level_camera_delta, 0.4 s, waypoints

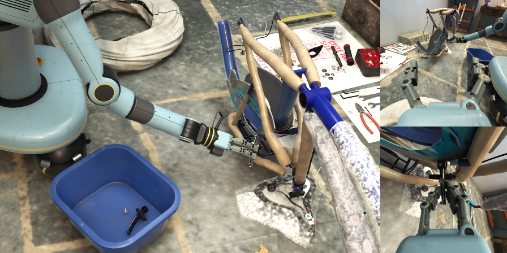R 267 1282 1177, 93 35 -7, 26 -79 -55, 9. L -182 1092 1875, 64 7 -76, -76 -7 -65, 104. Camera 1495, 3 70 71, 100 -5 0

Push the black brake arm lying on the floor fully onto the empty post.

R507503500500500500491 L500500500
